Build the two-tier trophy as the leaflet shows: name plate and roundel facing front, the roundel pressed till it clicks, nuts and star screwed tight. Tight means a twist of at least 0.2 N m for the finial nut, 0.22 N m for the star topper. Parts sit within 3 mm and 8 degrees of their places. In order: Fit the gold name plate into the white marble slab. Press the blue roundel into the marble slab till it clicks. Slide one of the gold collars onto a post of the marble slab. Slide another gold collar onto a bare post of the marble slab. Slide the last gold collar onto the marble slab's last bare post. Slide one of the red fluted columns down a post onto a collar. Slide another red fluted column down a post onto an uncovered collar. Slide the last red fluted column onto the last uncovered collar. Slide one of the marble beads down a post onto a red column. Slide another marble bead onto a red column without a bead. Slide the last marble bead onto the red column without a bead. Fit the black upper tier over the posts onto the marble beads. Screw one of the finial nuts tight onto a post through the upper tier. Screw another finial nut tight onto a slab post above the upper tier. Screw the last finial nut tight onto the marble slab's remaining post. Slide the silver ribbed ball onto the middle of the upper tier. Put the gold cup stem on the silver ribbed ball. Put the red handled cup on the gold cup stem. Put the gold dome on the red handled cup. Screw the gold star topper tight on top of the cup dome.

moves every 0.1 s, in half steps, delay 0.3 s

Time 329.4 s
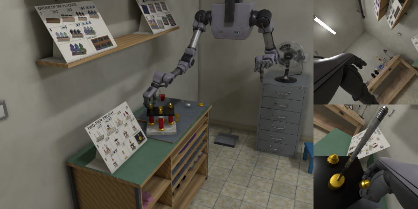C522 R478695722501600501430501429023t514527624i522565625m505566625r489540563l473538558e548634799 L651633684469565431547573548096t515512623i526395624m505394625r484394622l460398603e712636799

R498498500498474498500t501501500i500502500
R500500500498556498500t501516496i500496498m500494498r500500499l500500499
R506504501498600498500t503531489i499488495m500487494r500500497l500500497
R503500497498608500500t505538483i499482493m500483492
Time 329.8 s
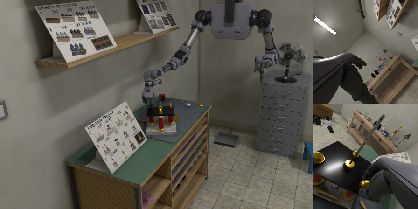C522 R478695722499600501496501400024t515526624i522564626m505567625r489540566l473538559e535627798 L651633684469565431547574548096t515512623i526395624m505394625r484394622l460398603e712636799

R499500496500610500500t506534484i498481493r500500497
R499498496500606502500t507535484i498481493m500483492r500500497l500500498
R499498496502610502500l500500498
R497498495502614502500t507534485m500484493r500500497l500500498
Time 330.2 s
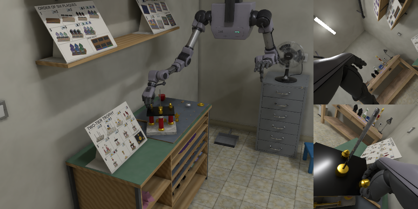C522 R478695722501600500446501416019t513531623i522565625m505564624r489540563l473538557e544633801 L651633684469565431547573549096t515512623i526395624m505394625r484394622l460398603e712636799

R497498495502594502500t507532486i499482494r500501497l500500498
R497498497502548502500t507531487i499483495m500486494l500501498
Rt508530488i499485495r500501498l500501498
Rt507529489m500487495r500501498l500501498
